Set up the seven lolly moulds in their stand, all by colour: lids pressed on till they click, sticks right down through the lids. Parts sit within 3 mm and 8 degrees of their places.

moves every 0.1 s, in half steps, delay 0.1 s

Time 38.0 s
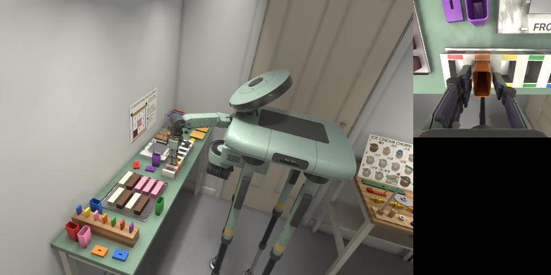C532 R479716527500600500526500597038e562664562

hold
R500492500
R500476500
R500458500
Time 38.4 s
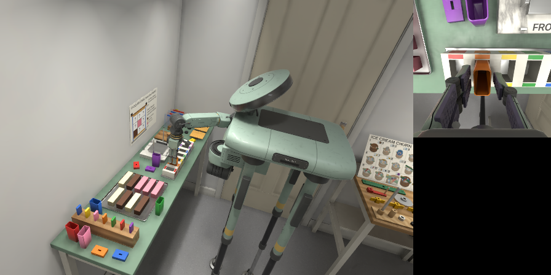C532 R479715527500600500526500597038e562663561

R498444498
R487446486
R469460463500502500500e451458500
R451476442e423454501
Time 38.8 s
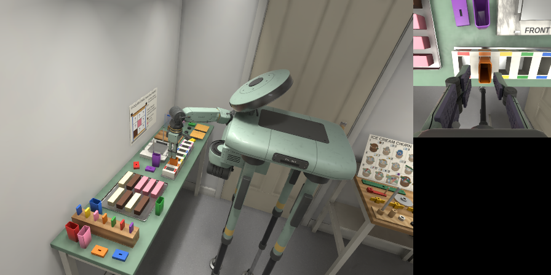C532 R477704525500600500526500596038e560658561

R438488426500502500500e401458501
R431496419500502500500e388464497
R429498417500502500500e384464488
R431500417498502500500e382488486
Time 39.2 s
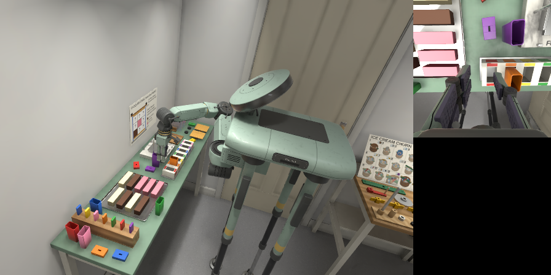C532 R464701509500600501528499596038e540648561

R431500417498502502500e378510485
R431502417498502502500
R429502417
R431502419500502500500e391502456
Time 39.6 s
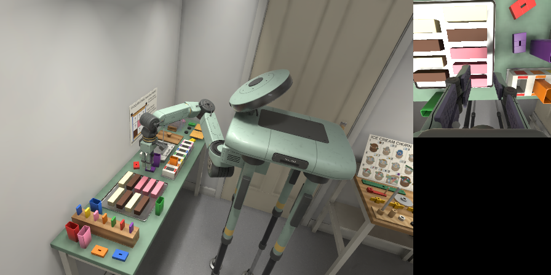C532 R446701488500600500529500596038e508646554

R431502419e390520454
R429502417498502502500e397516445
R431502417e412500438
R431500417500502502500
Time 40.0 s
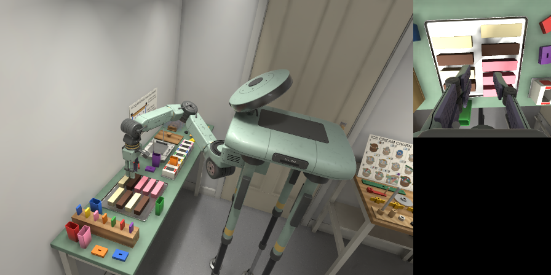C532 R433702472501600500531500595038e490648546

R429502417500502502500
R429502419
R429502419498502502500
R431502421
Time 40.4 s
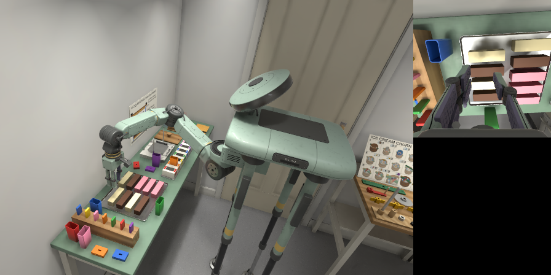C532 R418702454501600500532500595038e472647529

R431504421500502502500
R442504433500502502500
R460506456
R476504478
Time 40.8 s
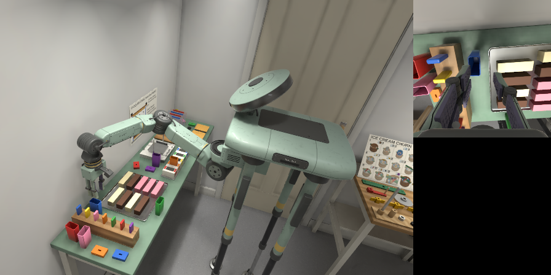C532 R405703438501600501533499594038e460649510

R489502494
hold
hold
hold
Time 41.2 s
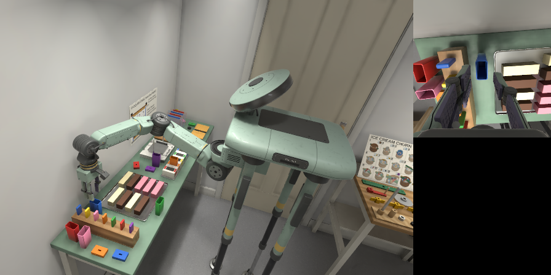C532 R403703436500600500533500594038e459650507

hold
R502514500
R506532499500498500500
R506550501500496500500
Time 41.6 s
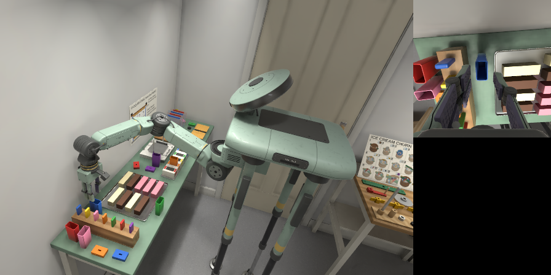C532 R403705436500600500533500594038e458650507

R506558501500494500500
R504552499
R502540500
R500520500
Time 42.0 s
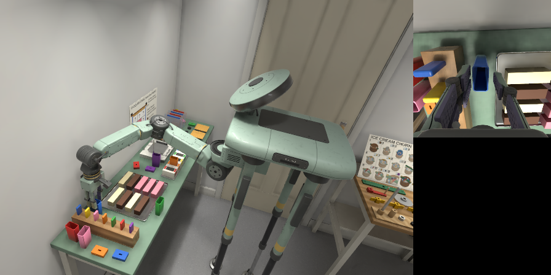C532 R404717436500600500530500595038e458656509

hold
hold
R500500500500500500483
hold
hold
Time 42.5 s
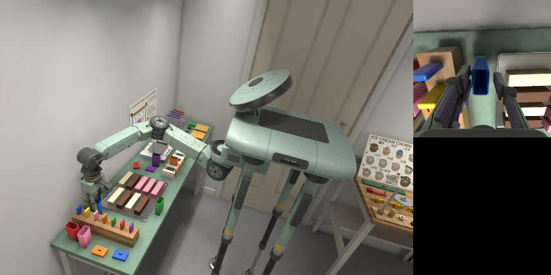C532 R404718436500600500530500595036e457657509

hold
hold
hold
R500496500
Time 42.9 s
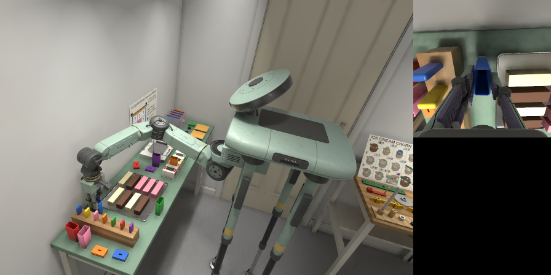C532 R404718436500600500530500595025e457657509

R500484500
R500468500
R500450500
R503440506
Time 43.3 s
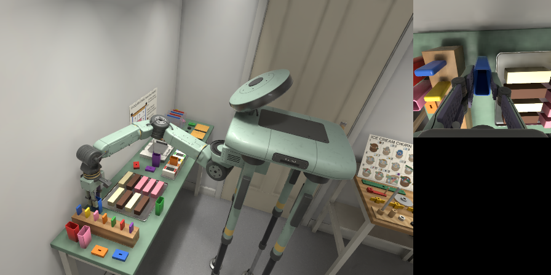C532 R404714436500600500530500595025e458655509

R517448526
R533462549
R545472569
R555480582
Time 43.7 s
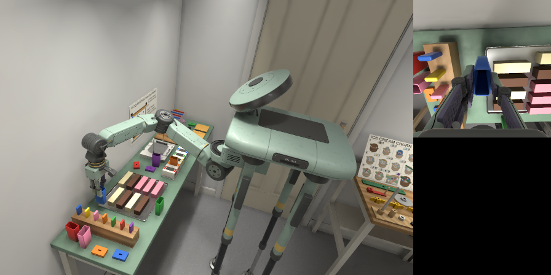C532 R409703443499600500530500595025e462650514

R558486587500498498500
R561488591e569486579
R560490587
R558490587
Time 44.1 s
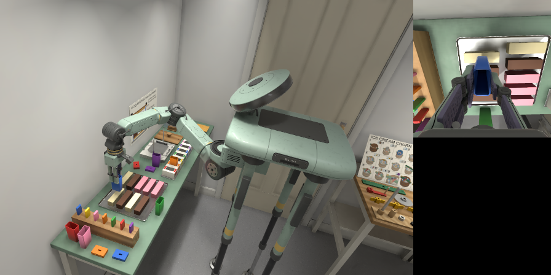C532 R422700462499600500529501596025e475647532

R558490587
R558490589
R558490589
R558492587502498498500
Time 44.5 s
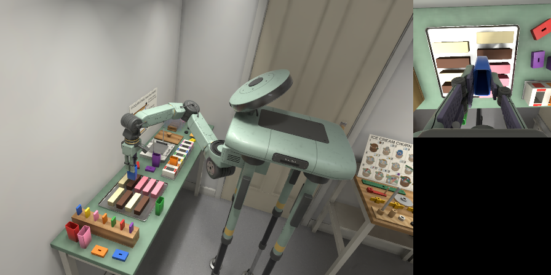C532 R434698481499600500529501596025e492647547

R558492587
R558490587
R558490589500500498500
R558490589
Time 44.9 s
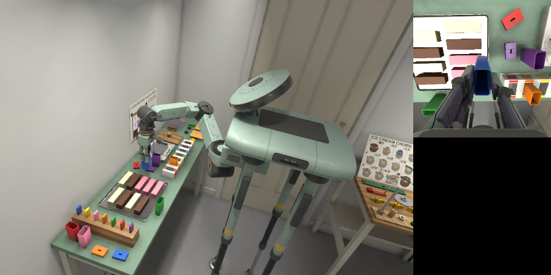C532 R447696500499600500528500596025e512650557

R558490587e599510521
R558490587e607488508
R558490587e604490502
R558490587500498500500e595502498
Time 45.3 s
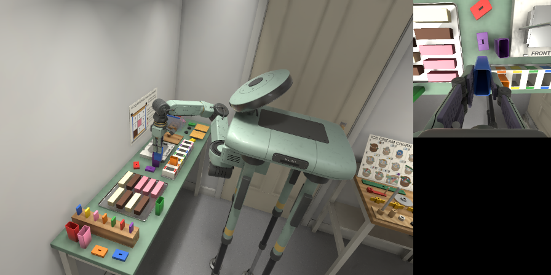C532 R460693520500600500528500596025e535652562

R558490587e597490487
R558490587e591494484
R558490587502500498500e575508487
R558494589e567518488
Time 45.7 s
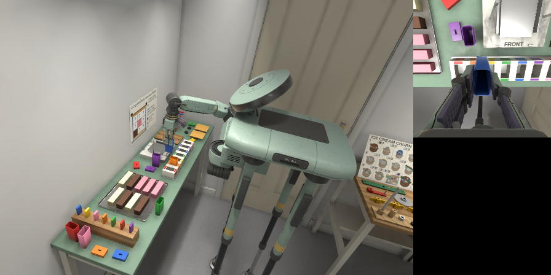C532 R473691539499600499527501596025e556652560

R558502585e568508482
R555514584502498500500e567498476
R548536575e556512482
R536554557e539530491
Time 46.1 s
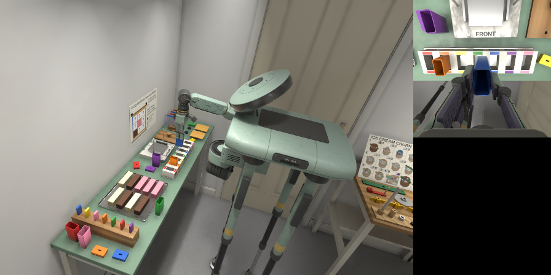C532 R485693557500600500527500596025e571654556

R522554533
R508540511
R500522502
hold
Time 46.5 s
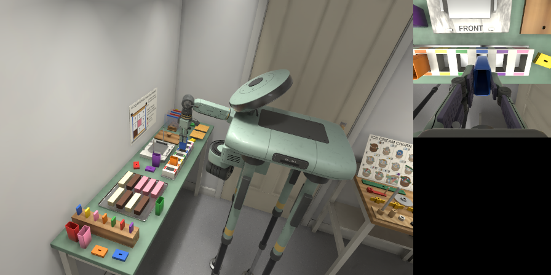C532 R489703563500600500526500596025e577660555

hold
hold
R502506500
R504516497
R502528498
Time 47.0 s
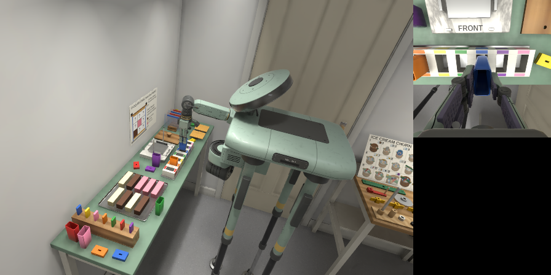C532 R489704563500600500527500596025e577661555

R500538500
R500542500
R500540500
R500530500
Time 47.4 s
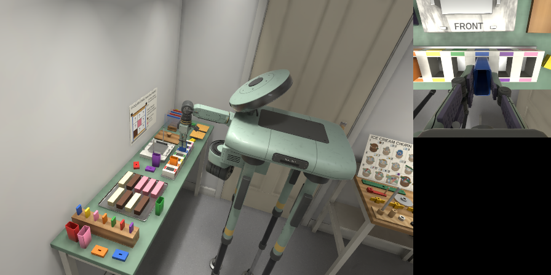C532 R489712563500600500527500596025e578665556

R500518500
R500510500
hold
hold
R500502500500500500513
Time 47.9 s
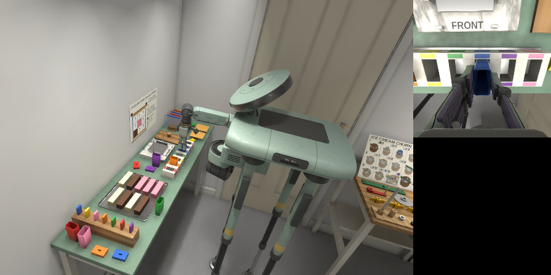C532 R489716563500600500527500596025e579667556

hold
hold
hold
hold
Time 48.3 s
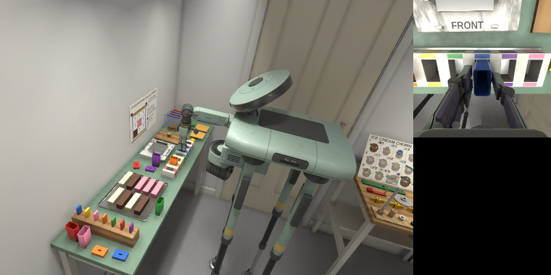C532 R489716563500600500527500596037e579667556

hold
R500490500
R500476500
R500458500
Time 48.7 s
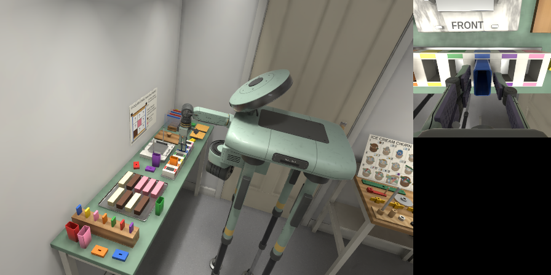C532 R489715563500600500527500596038e579667556

R500444498500498500500
R498448486500492500500
R494460465500482500500
R491476439498472500500
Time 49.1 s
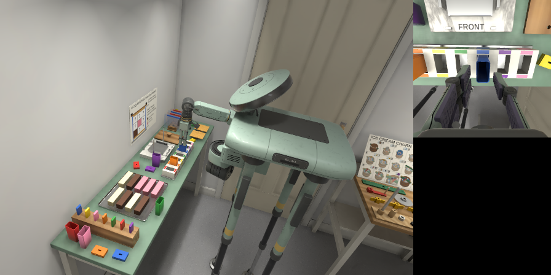C532 R489705562500600501524500597038e578662555

R488486419500466498500
R486494407500464498500e477488508
R484498397498462500500e471488509
R486498397498464500500
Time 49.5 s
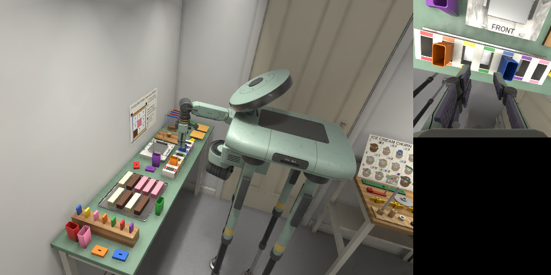C532 R487701545500600501500499600038e574660557

R486500397498464500500
R484502395498462500500
R484502395498462500500e431482514
R484500397498464500500e425476511
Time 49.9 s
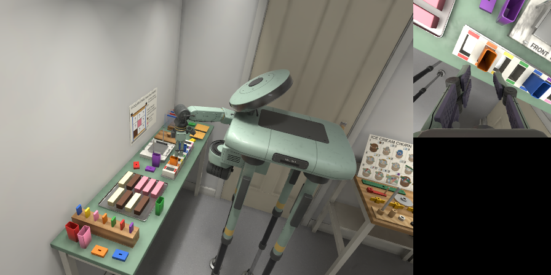C532 R484701523500600501472499596038e564658560

R484500395498464500500e414474509
R483500393498464500500e401474505
R484500395498464500500e390476499
R486500395498464500500e369498496
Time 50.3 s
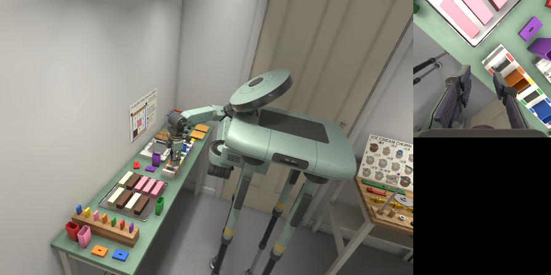C532 R480701500500600501448499585038e545651562

R484500395498464500500e361500486
R484502395498464498500e353504473
R483500393498464498500e351506459
R484502395498464500500
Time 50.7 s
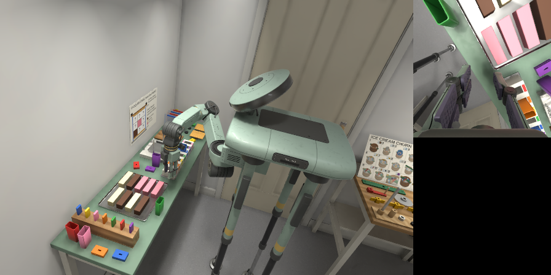C532 R477701478500600501426500568038e516650558

R485506401498464500500e375504437
R486510409498464500500e381526434
R487518417498464500500
R491524437498470500500
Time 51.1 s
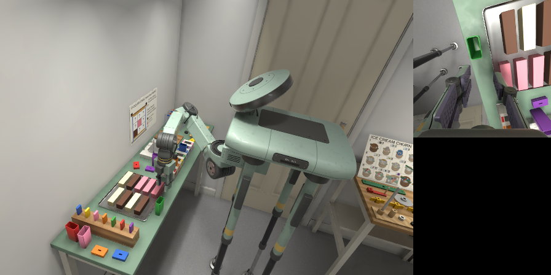C532 R474702456500600501411500545038e487651544

R496524464498480502500
R498518486498488502500
hold
hold
